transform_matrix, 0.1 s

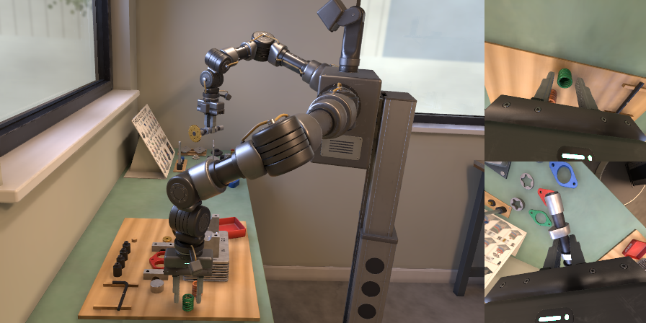R 571 -203 1126, 0 0 -100, -90 43 0, 18. L 369 603 907, 0 0 -100, 96 28 0, 42. Base. Camera 80 1431 1533, 20 -93 -30, -97 -22 6
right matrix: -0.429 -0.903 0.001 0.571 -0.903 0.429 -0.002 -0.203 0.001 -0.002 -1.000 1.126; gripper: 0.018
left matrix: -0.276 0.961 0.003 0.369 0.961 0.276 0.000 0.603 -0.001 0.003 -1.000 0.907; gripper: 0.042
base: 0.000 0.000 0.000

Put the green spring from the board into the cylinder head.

right matrix: -0.429 -0.903 0.004 0.570 -0.903 0.429 0.002 -0.202 -0.003 -0.002 -1.000 1.128; gripper: 0.008
left matrix: -0.276 0.961 0.006 0.368 0.961 0.276 0.000 0.603 -0.002 0.006 -1.000 0.901
